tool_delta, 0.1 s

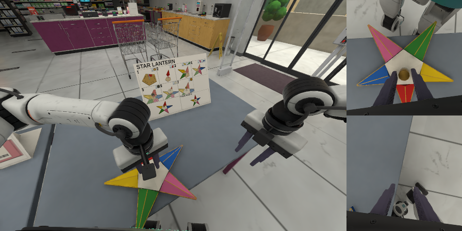R 263 397 188, 0 100 0, 54 0 -84, 50. L -81 420 150, 0 100 0, -83 0 -55, 38. Base. Camera 494, 0 72 70, 100 0 0

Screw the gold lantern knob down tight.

R500500500 L500500500500500469481 B500500500
